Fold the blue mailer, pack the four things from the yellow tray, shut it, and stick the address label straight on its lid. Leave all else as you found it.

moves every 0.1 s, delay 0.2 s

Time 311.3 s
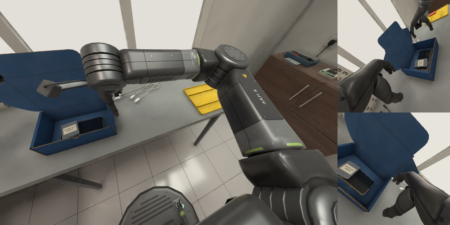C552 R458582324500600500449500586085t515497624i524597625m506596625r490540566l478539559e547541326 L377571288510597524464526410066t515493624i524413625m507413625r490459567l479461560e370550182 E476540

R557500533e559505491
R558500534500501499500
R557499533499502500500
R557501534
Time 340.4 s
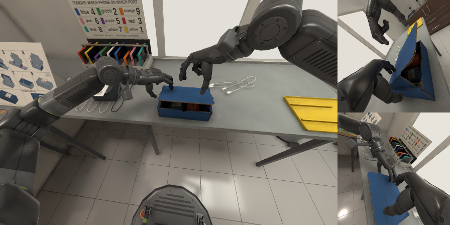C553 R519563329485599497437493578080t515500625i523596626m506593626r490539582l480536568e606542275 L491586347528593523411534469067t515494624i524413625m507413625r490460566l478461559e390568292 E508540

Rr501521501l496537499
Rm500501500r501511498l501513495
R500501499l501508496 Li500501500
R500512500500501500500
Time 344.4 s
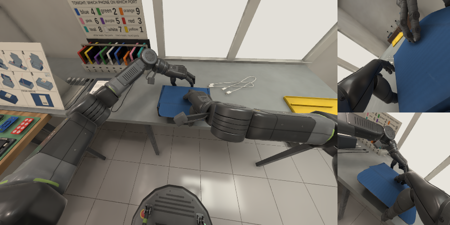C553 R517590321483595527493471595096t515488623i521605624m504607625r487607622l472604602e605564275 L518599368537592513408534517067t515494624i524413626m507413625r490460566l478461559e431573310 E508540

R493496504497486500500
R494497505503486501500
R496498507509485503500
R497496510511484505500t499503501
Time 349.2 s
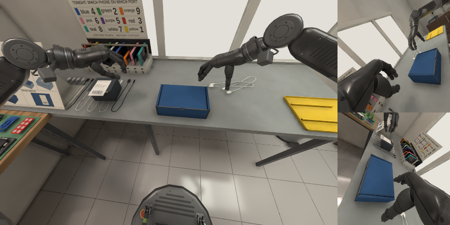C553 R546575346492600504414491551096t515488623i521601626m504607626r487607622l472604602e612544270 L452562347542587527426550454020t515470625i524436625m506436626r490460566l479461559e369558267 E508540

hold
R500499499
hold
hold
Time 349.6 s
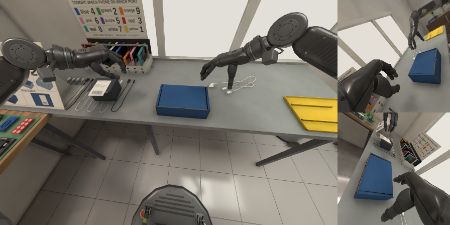C553 R547575346492600504414491551096t515488623i521601626m504607626r487607622l472604602e613543269 L452562347542587526426550454020t515470625i524436625m506436626r490460566l479461559e369558267 E508540

L502499499
hold
hold
hold
B500501501
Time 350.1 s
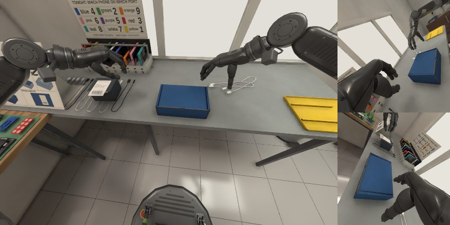C553 R547575346492600504414491551096t515488623i521601626m504607626r487607622l472604602e612543269 L452562347542587526426550454020t515470625i524436625m506436626r490460566l479461559e369558267 E508540

B501507511
B501517529
L497499499 B501527547
B501532554
B502531550
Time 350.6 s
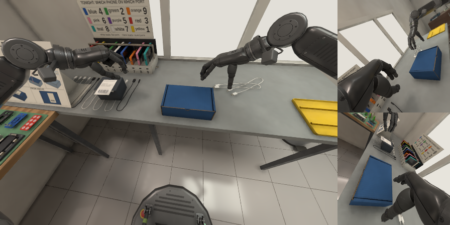C553 R546576346492600504414491551096t515488623i521601626m504607626r487607622l472604602e613543267 L452562347542587526426549454020t515470625i524436625m506436626r490460566l479461559e369558270 E508540

B501522535
B500510517
R507499498501500501500
R506499498
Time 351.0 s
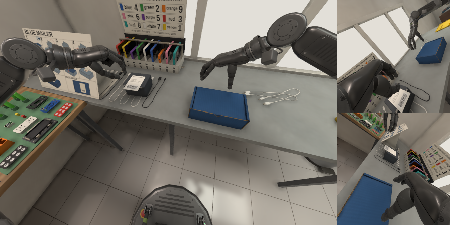C553 R547575346493600504414492551096t515488623i521601626m504607626r487607622l472604602e615543268 L453562347543587526427550454020t515470625i524436625m506436626r490460566l479461559e371557267 E508540

hold
hold
hold
hold
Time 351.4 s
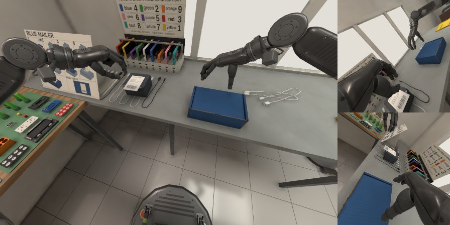C553 R547576346492600504414491551096t515488623i521601626m504607626r487607622l472604602e612543269 L452562347542587526426550454020t515470625i524436625m506436626r490460566l479461559e368558268 E508540

hold
L501499499501499500500
L500504499504493498500
L498509498507487495500
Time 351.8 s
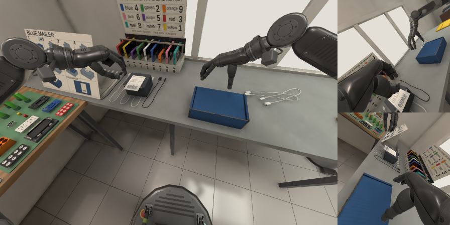C553 R547575346492600504414491551096t515488623i521601626m504607626r487607622l472604602e613543269 L452562347542587526426550454020t515470625i524436625m506436626r490460566l479461559e369558267 E508540

L497512497509485494500
L497510497509486494500
L499509498507488495500
L500506498506490495500
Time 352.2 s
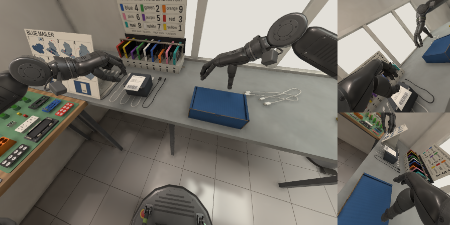C553 R547575346492600504414491551096t515488623i521601626m504607626r487607622l472604602e613543269 L451565348542582540437558449020t515470625i524436625m506436626r490460566l479461559e366556261 E508540

L500505498505492496500
L500503497504494497500
L500504498503495498500
L500503498503495498500
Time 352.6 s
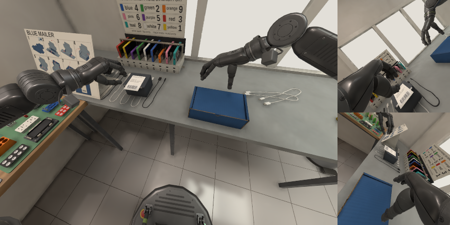C553 R547575346492600504414491551096t515488623i521601626m504607626r487607622l472604602e613543269 L451568348541576551447565446020t515470625i524436625m506436626r490460566l479461559e363553255 E508540

L500504499503494498500
L500503498503494498500
L500503499504494498500
L500504498504494498500
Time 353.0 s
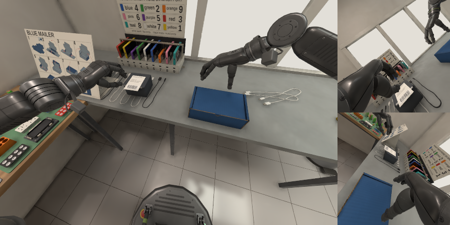C553 R547575346492600504414491551096t515488623i521601626m504607626r487607622l472604602e613543269 L450569348540573556453569445020t515470625i524436625m506436626r490460566l479461559e363553253 E508540

L500504499504494498500
L500504498504493497500
L499504499505492497500
L499506498505491496500
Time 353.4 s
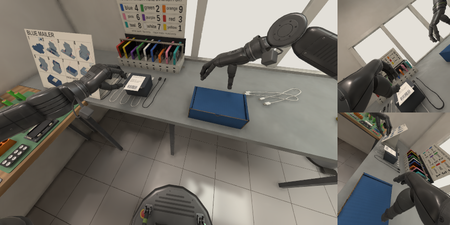C553 R547575346492600504414491551096t515488623i521601626m504607626r487607622l472604602e613543269 L450571348537569562459572445020t515470625i524436625m506436626r490460566l479461559e363554253 E508540

L499508498507489496500
L500510498508487494500
L500510498510485494500e506526509
L499511498510484493500
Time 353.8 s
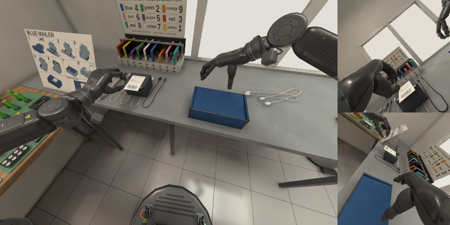C553 R547575346492600504414491551096t515488623i521601626m504607626r487607622l472604602e613543269 L449574348532562571470578446020t515470625i524436625m506436626r490460566l479461559e363557253 E508540

L499508498508487495500
L500505498505491497500
L500501499
hold
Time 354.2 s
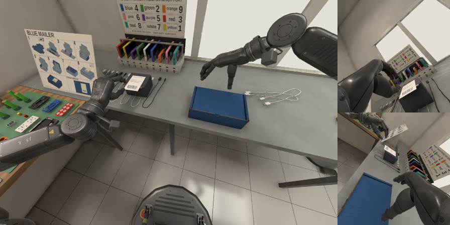C553 R547576346492600504414491551096t515488623i521601626m504607626r487607622l472604602e613543269 L449577348523551583486586451020t515470625i524436625m506436626r490460566l479461559e365567256 E508540

L500499499500500500500
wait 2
L501515501
L501530504
L503539510
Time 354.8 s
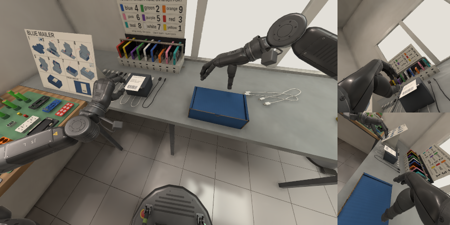C553 R547575346492600504414491551096t515488623i521601626m504607626r487607622l472604602e613543269 L449578348521550584488586451020t515470625i524436625m506436626r490460566l479461559e366569256 E508540

L503533515
L505522520
L506510523e512518514
L506502520
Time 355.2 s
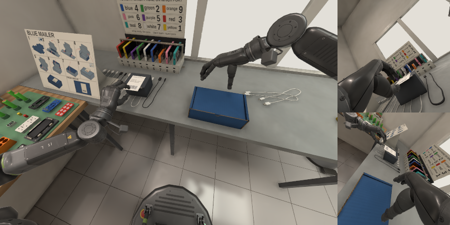C553 R547576346492600504414491551096t515488623i521601626m504607626r487607622l472604602e613543269 L449589351522550584488586451020t515470625i524436625m506436626r490460566l479461559e369578257 E508540

L504499514
L502499506
hold
hold
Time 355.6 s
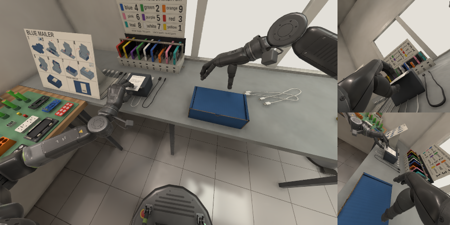C553 R547575346492600504414491551096t515488623i521601626m504607626r487607622l472604602e612543269 L451592359521550584487586451020t515470625i524436625m506436626r490460566l479461559e373583261 E508540

hold
hold
R514501496500501499500t500503501i500501500m500497500r500497500l500498501 Lt500496500i500502500m500503500
R527503493499502498500t500508502i500495500m500491500r500492500l500494503 Lt500494500i500505500m500506500
R537505490499502498500t500511502i500491500m500488500r500488500l500492504
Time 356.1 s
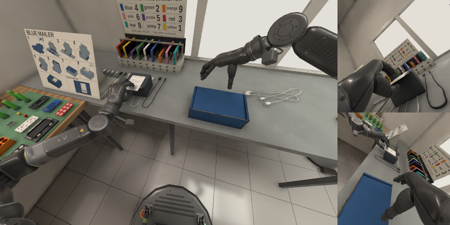C553 R547575346492600504414491551096t515488623i521601626m504607626r487607622l472604602e612543269 L451592359521550584487586451020t515470625i524436625m506436626r490460566l479461559e373583261 E508540

R538505490498502498500t500511501i500490500m500489500r500488500 Lt500495500i500505500m500506500
R538505490498502498500t500510500i500491500m500489500r500488500l501496502 Lt500495500i500505500m500506500
R538504491499502498500t500508499i500491499m500488499r500488500l501493503e513500483 Lt500495500i500505500m500506500
R537505491499502497500t500509499i500491499m500488499r500488500l501488503 Lt500495500i500505500m500506500
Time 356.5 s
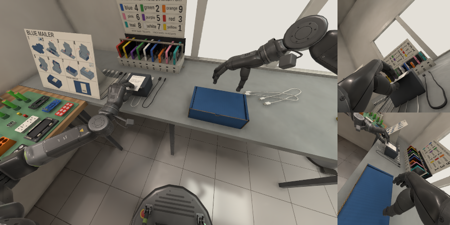C553 R560577343495600503415494553078t515500625i521591626m504594626r487593622l472597606e617544264 L451592359522550584487586451007t515464625i524442625m506443626r490460566l479461559e373583261 E508540

R537504491499502497500t500510500i500491500m500488500r500488500l500492502 L500499500t500499500i500506500m500501499
R537505491498502497500t500511500i500489500m500488500r500489500l500491500 Lt500494498i499502499m499504498
R535504491498502498500t500511500i500495500m500496500r500495500l500489500 L500499500t501489496i499502498m499505497r500500498l500500499
R524503494t500508500i500494500m500496500r500496500l500490500 L500492499t501485495i498504498m499507497r500500497l501500497
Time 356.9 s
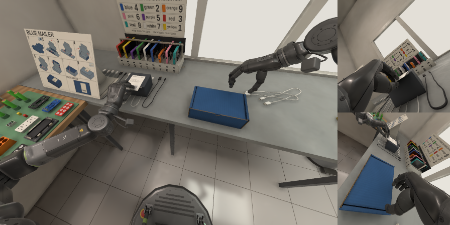C553 R574579339498600501417498555053t515511624i521580625m504579625r487578622l473586609e622545257 L451592359521550584487586451002t515462625i524446626m507445626r490460566l479461559e373583262 E508540

Rt500501500 L499485499i499505498
R501499499t500499500i500498500m500499500l500499500 L499479499t501490496m500508496r500500497
Rt500501500i500499500 L499475498t501492497i499506497r500500497l501500498
Rt500507499i500497499m500499500 L500466497l500500498
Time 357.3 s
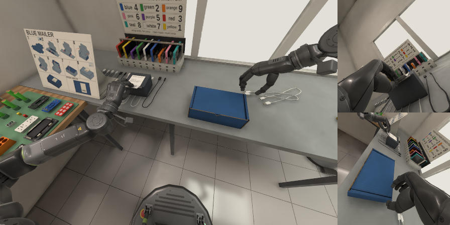C553 R582581337499600500418500557039t515519625i521572626m504573625r487573622l473575609e624546253 L451589359521550584487586451000t515457624i523446626m506446626r490460563l479461557e373582262 E508540

Rt500501500i500499500m499500500 L503458498501500500500r500500497l500500498
Rt500505499i500498500m500498500 L515458499m499506497l500500498e505492517
Rt500499500i500502500m500499500l500499500 L530466499502501500500r500499497l500499498e516505527
Rt500499500 L548480498503501499500e530522536
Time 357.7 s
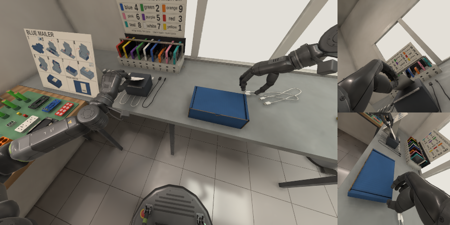C553 R582580337500600500418500557035t515522624i521571625m504573625r487573622l473575609e624546253 L452576359521550584488587452000t515457624i524446625m507447625r490460560l479461554e372578263 E508540

L559492497503501499500e542534540
L565498496503501499500r499499498l500499498e551538540
L566500495504501499500e555536537
L566501495504502499500e558531533
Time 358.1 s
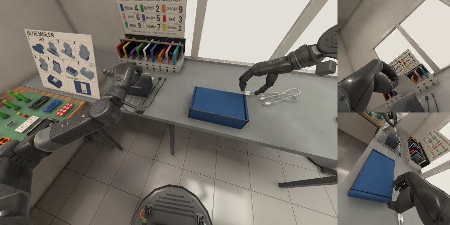C553 R582581337500600500418500557036t515522624i521572625m504572625r487573622l473575609e624546253 L470570358523547585488588454000t515457624i524446625m507447626r490459558l479460552e381584275 E508540

L566500495504502499500r500498499e560527529
L564500494503501499500e561522524
L563500491504501499500e561519519
L560500485504501499500e558516513
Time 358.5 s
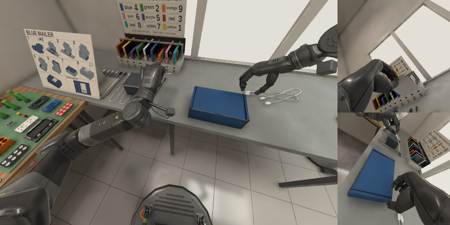C553 R581581337500600500418500557036t515522624i521572625m504572625r487573622l473575609e624546253 L494570356525543587488590459000t515457624i524446625m507447626r490458556l478459551e402595287 E508540

L557501479504502499500e554515508
L553500474503502499500e551512504
L551500472503502499500e550511501
L551500471503501499500e551509498
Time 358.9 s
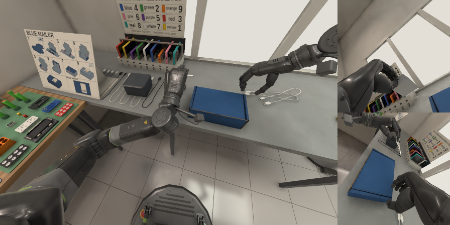C553 R581581337500600500418500557036t515522624i521572625m504572625r487573622l473575609e624546253 L516570350527539588488592463000t515457624i524446625m507447626r490457556l478459551e424602292 E508540

L551500471503501499500e551507496
L551500471503501499500e550505494
L550500471503501499500e549503492
L550500471503501499500e547494497
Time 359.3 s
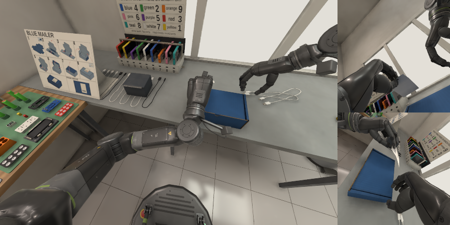C553 R581581337500600500418500557036t515522624i521572625m504572625r487573622l473575609e624546253 L536571340528535589489594467000t515457624i524446625m507447626r490457556l478459551e443606292 E508540

L547500472503501499500e542483506
L532499481502501499500e527479511
Le512485510
hold
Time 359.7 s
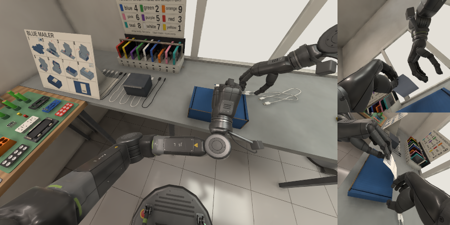C553 R581581337500600500418500557036t515522624i521572625m504572625r487573622l473575609e623546253 L554571329530531590490595470000t515457624i524446625m507447626r490457556l478459551e460604290 E508540

hold
hold
hold
hold
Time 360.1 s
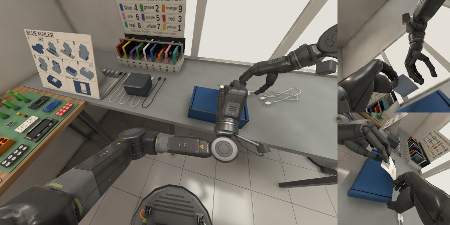C553 R581581337500600500417500557036t515522624i521572625m504572625r487573622l473575609e623546253 L556571328530531590490595470000t515457624i524446625m507447626r490457556l478459551e463600293 E508540

hold
hold
R498499499 L497499499
hold
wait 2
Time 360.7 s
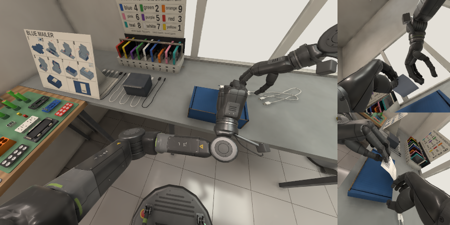C553 R581581337500600500418500557036t515522624i521572625m504572625r487573622l473575609e623546253 L555571328530531590490595470000t515457624i524446625m507447626r490457556l478459551e463600293 E508540

R489498500 L499512498e497494505
R479498501 L499524496e496490509
R471498502 L497529494e495490509
R472500502 L496525492t500493498m499507497e497498503
R473501502 L496521490499500500500e498504497
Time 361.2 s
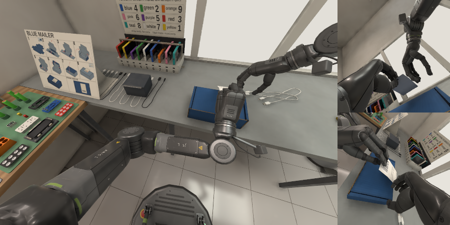C553 R578581338499600500417500556036t515521624i521572625m504572625r487573622l473575609e623545254 L555575327530531590490595471000t515457624i524446625m507447626r490457556l478459551e461599294 E508540

R473504502 L497520490497500501500
R474507503 L497516492493500502500
R476511505 L498513495491500503500
R481510505 L498507497493500502500
